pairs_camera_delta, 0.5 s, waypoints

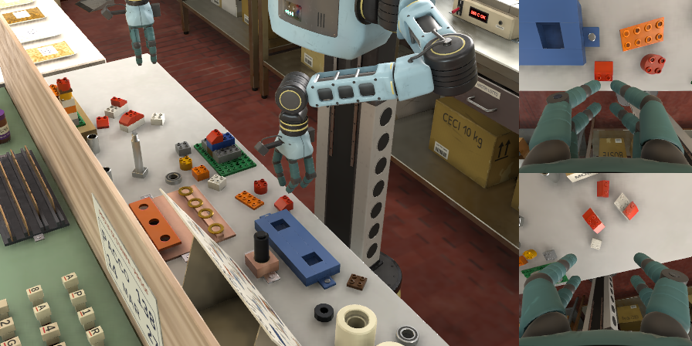R -299 -315 1697, 2 82 57, -26 -55 79, 77, tips 18 -47 131, 19 46 131, -19 46 131, -19 -46 131. L 74 19 1443, 2 82 57, -48 -49 72, 12, tips 19 14 131, 19 -14 131, -19 -14 131, -19 14 131. Base. Camera 899, -2 -82 -57

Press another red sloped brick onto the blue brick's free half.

R: position x=+0 y=+1 z=+0 rotation rx=+0.0 ry=+0.1 rz=+0.0 grip=+1 thumb thumb_x=+0 thumb_y=+0 thumb_z=+0 index index_x=+0 index_y=-1 index_z=+0 middle middle_x=+0 middle_y=+0 middle_z=+0 ring ring_x=+0 ring_y=+0 ring_z=-1 | L: position x=+1 y=+9 z=+1 rotation rx=+0.0 ry=-0.1 rz=+0.0 grip=+1 thumb thumb_x=+0 thumb_y=+0 thumb_z=+0 index index_x=+0 index_y=+0 index_z=+1 middle middle_x=+0 middle_y=+0 middle_z=+1 ring ring_x=+0 ring_y=+0 ring_z=+1 | base forward=+0 left=+0 turn_left=+0.0
